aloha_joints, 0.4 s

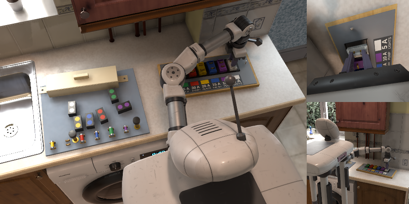R joints 5 100 89 69 80 94 23, 716 -406 62, 0 -1 -100, -99 13 0, 24. Torso joints 615. Base. Camera -58 200 1252, 49 -14 -86, -30 -95 -1
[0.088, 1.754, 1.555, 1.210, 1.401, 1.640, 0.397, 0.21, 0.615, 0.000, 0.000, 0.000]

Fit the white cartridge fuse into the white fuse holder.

[0.094, 1.753, 1.555, 1.198, 1.397, 1.647, 0.402, 0.35, 0.615, 0.000, 0.000, 0.000]
